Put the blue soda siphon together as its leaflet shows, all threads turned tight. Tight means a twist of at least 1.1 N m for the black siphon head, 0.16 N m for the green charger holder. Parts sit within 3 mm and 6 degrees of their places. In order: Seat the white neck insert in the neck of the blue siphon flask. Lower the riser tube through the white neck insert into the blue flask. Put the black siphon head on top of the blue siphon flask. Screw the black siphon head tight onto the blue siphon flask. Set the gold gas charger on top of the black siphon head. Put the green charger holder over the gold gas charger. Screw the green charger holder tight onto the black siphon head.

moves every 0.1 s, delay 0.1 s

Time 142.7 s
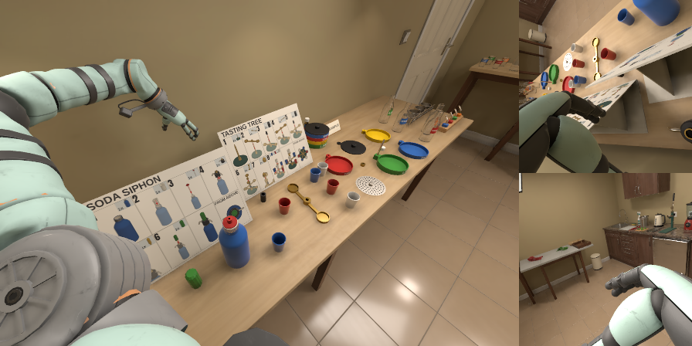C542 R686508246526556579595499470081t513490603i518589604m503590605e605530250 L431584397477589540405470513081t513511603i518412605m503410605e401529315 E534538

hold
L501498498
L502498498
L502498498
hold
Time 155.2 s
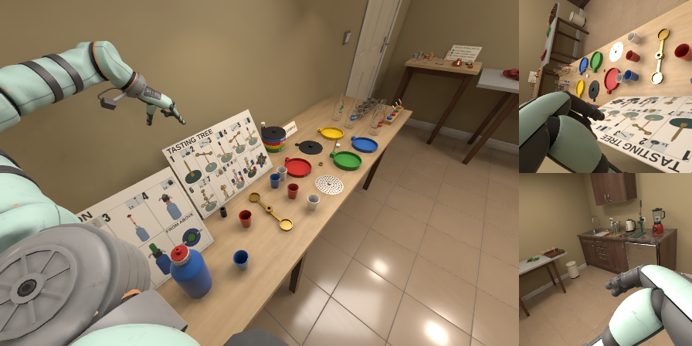C541 R685508244526555579595499470081t513490603i518589604m503590605e605529250 L427571391482594529404488476060t512511603i513414605m505463563e393530306 E534538

hold
hold
hold
hold
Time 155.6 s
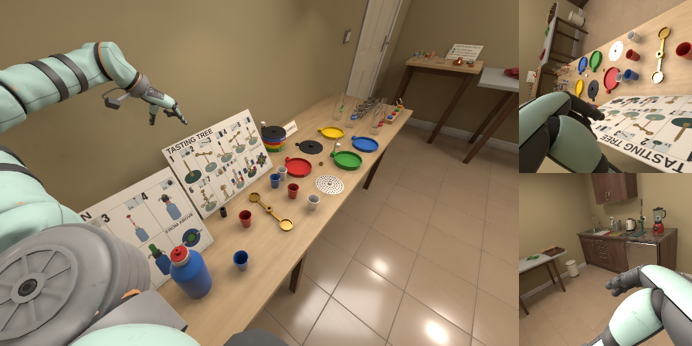C542 R686509246525556579595499470081t513490603i518589604m503590605e604530249 L428572392481594528404488476060t512511603i513414605m505463563e394530306 E534538

hold
R500499499 L498499498498497499500t500495501i499505500
L498500499496493499500t500489501i499511500
L496500498493488497500t501487501i500511500
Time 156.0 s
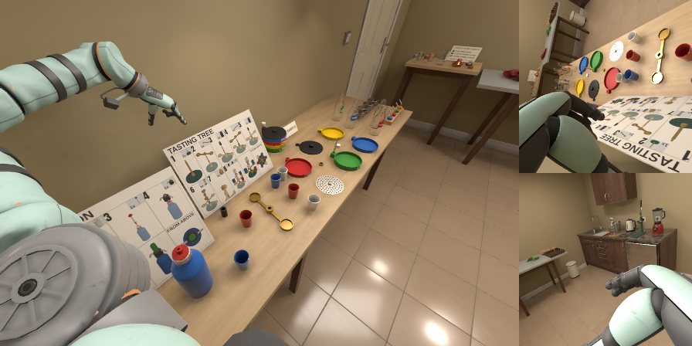C541 R686508246526555579595499470081t513490603i518589604m503590605e606530251 L427571392482595527404489474058t512510603i513416605m505463563e395530308 E534538

L492499496490483496500t500487500
L488499494489480495500t500488500i500507499
L487500493489478495500t500495500i500503500
L487501493488478495500t501487499i501513499m500500498
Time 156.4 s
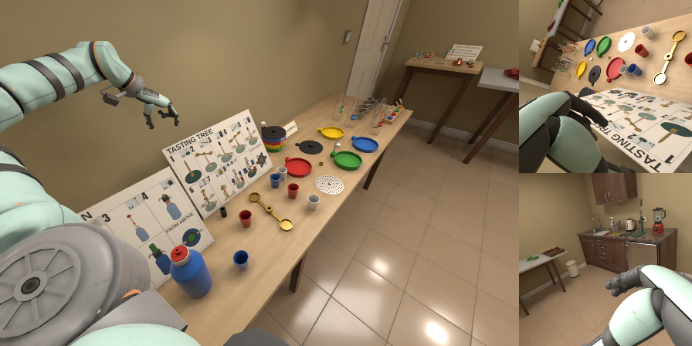C542 R686508246526556579595499470081t513490603i518589604m503590605e605530250 L424572390483598509412489454037t513495604i513428605m505463563e394530307 E534538

L487502493488479495500t500497500i500503500m500501500
L487504493488479495500t500490499i500510499m500500499
L486505493488478495500t499502500i499496500m500500501
L484506492488479495500
